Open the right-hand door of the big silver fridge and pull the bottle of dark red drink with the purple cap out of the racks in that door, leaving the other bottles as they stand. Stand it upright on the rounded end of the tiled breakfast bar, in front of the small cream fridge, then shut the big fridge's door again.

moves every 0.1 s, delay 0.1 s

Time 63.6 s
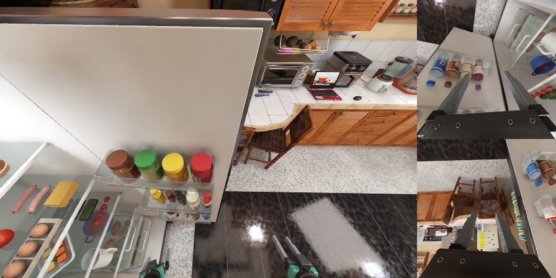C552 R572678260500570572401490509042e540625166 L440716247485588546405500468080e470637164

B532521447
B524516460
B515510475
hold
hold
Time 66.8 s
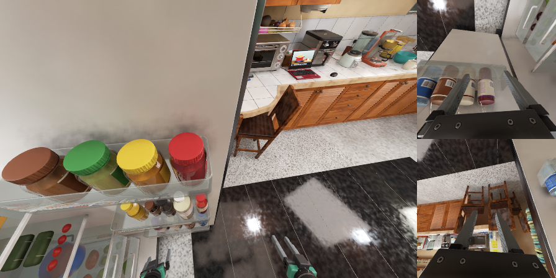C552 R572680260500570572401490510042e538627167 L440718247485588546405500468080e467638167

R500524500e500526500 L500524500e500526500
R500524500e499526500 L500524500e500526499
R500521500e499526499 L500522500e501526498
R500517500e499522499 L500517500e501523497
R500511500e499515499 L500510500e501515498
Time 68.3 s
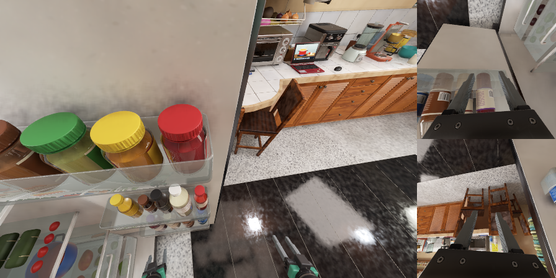C552 R572678260500570572401490510042e538625167 L439714248478583551406495467056e468636163

L501477510520503507500
L503475510522504506500
L503473510523504505500
L503472508523503504500
L502471507523503503500
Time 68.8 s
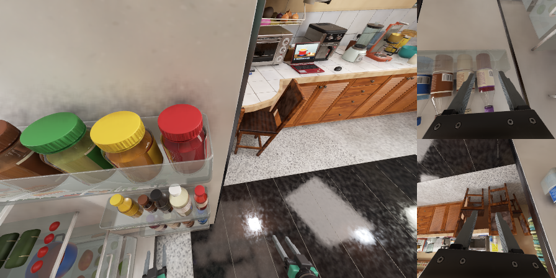C552 R572678260500570572401490510042e538625167 L439704252472562573405495469056e470635155

L499470506523503503500
L495469505523502504500
L492469505523502504500
L491469505521502505500
L490471507520502505500
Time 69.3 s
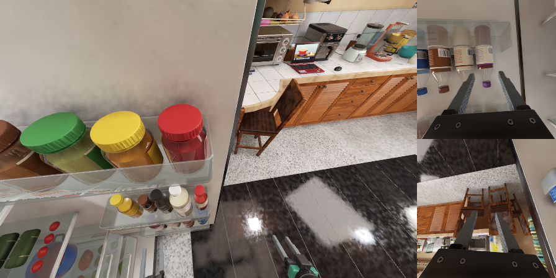C552 R572678260500570572401490510042e538625167 L438690255473530592404501472056e472635152

L491474510517503505500
L492479512514505504500
L495484515510507503500
L497490516507509502500
L499496515504509501500
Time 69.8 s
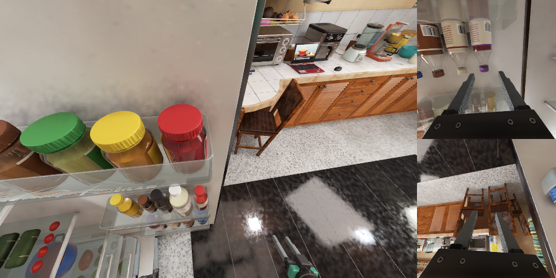C552 R572678260500570572401490510042e538625167 L435680260479508597402501479056e472636159

L500499513501508501500
L500501508
L500501504
L500501501
L500500500500500500500
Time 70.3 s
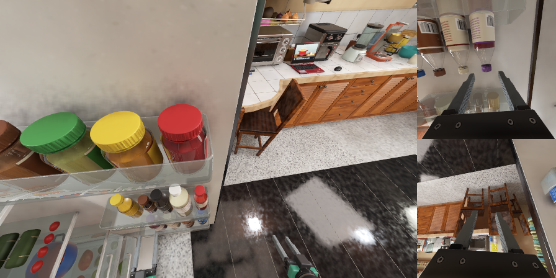C552 R572678260500570572401490510042e538625167 L435680264487505599401500487056e468636165

L500500500
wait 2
L500500508
L499501516
L497501526
L496501531
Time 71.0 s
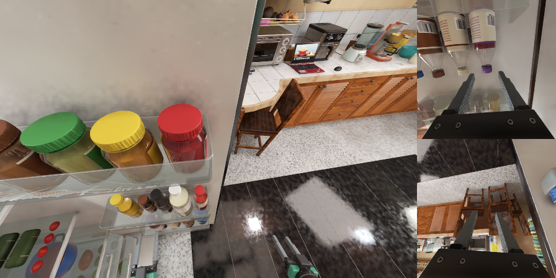C552 R572678260500570572401490510042e538625167 L435680267487505599401500487056e467636166

L496501533
L496502532
L496502529
L496502525
L497501521
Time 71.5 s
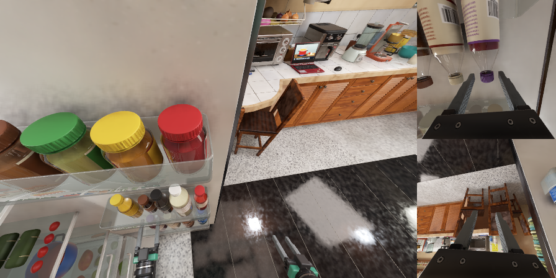C552 R572678260500570572401490510042e538625167 L433681280487505599401500487056e461635179

L498501516
L499500510
hold
hold
hold
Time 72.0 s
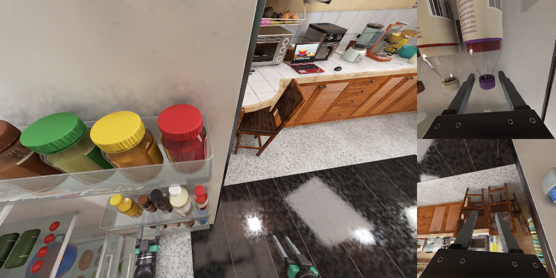C552 R572678260500570572401490510042e538625167 L432681286487505599401500487056e458634186

L500500500500500500460
L500500500500500500460
L500500500500500500460
L500500500500500500460
L500500500500500500460
hold
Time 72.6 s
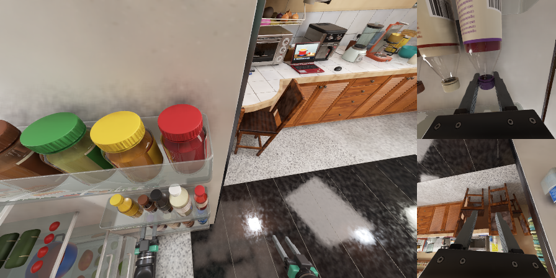C552 R572678260500570572401490510042e538625167 L432681286487505599401500487031e458634186

L500498500
L500494500
L500485501
L500473502
L500464502
L500458502501500500500
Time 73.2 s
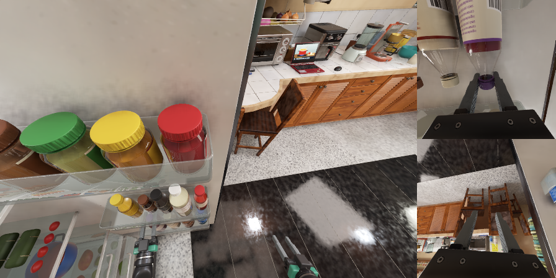C552 R572678260500570572401490510042e538625167 L432677286487506599401500487031e460635182

L499458502
L498461502
L498469500
L499478496
L500487490
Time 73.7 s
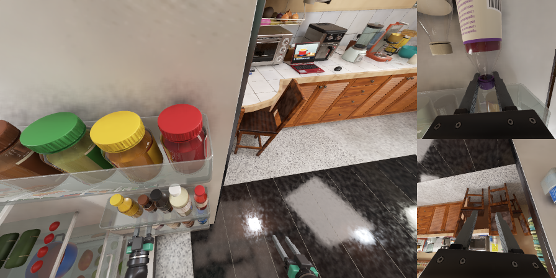C552 R572678260500570572401490510042e538625167 L432662286487506599401500487031e464636173

L501493482
L502497472
L504498461
L505498452
L506496446
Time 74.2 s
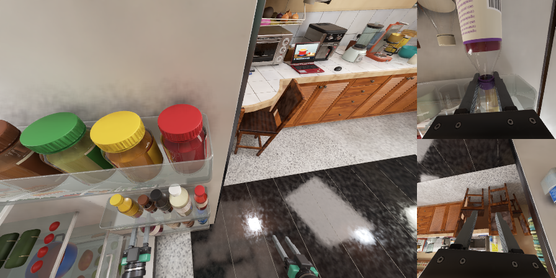C552 R572678260500570572401490510042e538625167 L433659277487506599401500487031e468636165

L508492452501504500500
L512488466502509500500
L519480482502516500500
L529470493502520500500
L537461498501523500500
